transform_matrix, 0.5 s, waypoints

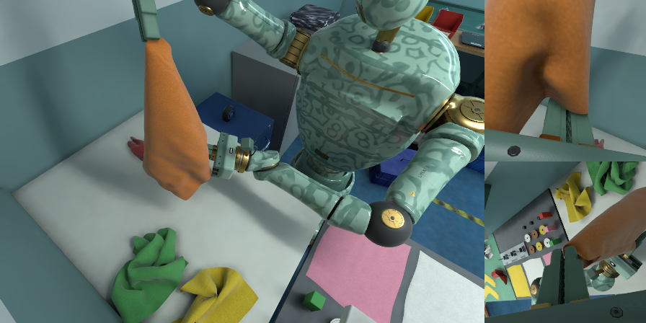R 615 -182 1267, 32 52 -79, -1 -84 -55, 2. L 593 -198 993, 64 -73 24, -75 -66 0, 2. Base. Camera 761 140 1405, -45 -41 -79, -71 71 4
right matrix: 0.949 -0.006 0.315 0.615 -0.178 -0.835 0.520 -0.182 0.260 -0.550 -0.794 1.267; gripper: 0.002
left matrix: -0.160 -0.754 0.637 0.593 0.184 -0.657 -0.731 -0.198 0.970 0.000 0.244 0.993; gripper: 0.002
base: 0.000 0.000 0.000

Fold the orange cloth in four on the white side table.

right matrix: 0.908 -0.173 0.382 0.622 -0.356 -0.799 0.484 -0.177 0.222 -0.576 -0.787 1.260; gripper: 0.003
left matrix: -0.122 -0.742 0.659 0.573 0.135 -0.670 -0.729 -0.198 0.983 0.000 0.182 0.994; gripper: 0.003
